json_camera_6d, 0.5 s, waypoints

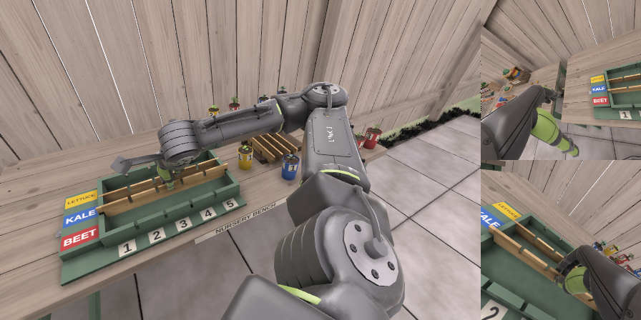R -189 66 569, -6 77 63, -53 -56 64, 1, tips 16 41 124, 22 57 126, 3 56 125, -10 40 66, -22 39 60. L -331 39 217, 0 79 61, 86 32 -41, 96, tips 15 12 123, 21 -106 124, 4 -106 125, -13 -107 122, -28 -104 102. Base. Head -59 38. Camera 1287, 0 -79 -61
{"right": {"position": [-0.189, 0.066, 0.569], "rotation": [-0.846, 0.297, -0.443, -0.530, -0.560, 0.637], "gripper": 0.001, "thumb": [0.016, 0.041, 0.124], "index": [0.022, 0.057, 0.126], "middle": [0.003, 0.056, 0.125], "ring": [-0.010, 0.040, 0.066], "little": [-0.022, 0.039, 0.060]}, "left": {"position": [-0.331, 0.039, 0.217], "rotation": [0.518, -0.524, 0.676, 0.855, 0.316, -0.410], "gripper": 0.096, "thumb": [0.015, 0.012, 0.123], "index": [0.021, -0.106, 0.124], "middle": [0.004, -0.106, 0.125], "ring": [-0.013, -0.107, 0.122], "little": [-0.028, -0.104, 0.102]}, "base": [0.000, 0.000, 0.000], "head": [-1.025, 0.659]}

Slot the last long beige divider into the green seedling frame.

{"right": {"position": [-0.189, 0.071, 0.575], "rotation": [-0.846, 0.297, -0.443, -0.530, -0.561, 0.636], "gripper": 0.000, "thumb": [0.017, 0.059, 0.117], "index": [0.021, 0.048, 0.122], "middle": [0.004, 0.049, 0.122], "ring": [-0.010, 0.040, 0.066], "little": [-0.021, 0.039, 0.060]}, "left": {"position": [-0.331, 0.039, 0.217], "rotation": [0.518, -0.524, 0.676, 0.855, 0.316, -0.410], "gripper": 0.096, "thumb": [0.015, 0.012, 0.123], "index": [0.021, -0.106, 0.124], "middle": [0.004, -0.106, 0.125], "ring": [-0.013, -0.107, 0.122], "little": [-0.028, -0.104, 0.102]}, "base": [0.000, 0.001, 0.001], "head": [-1.025, 0.659]}
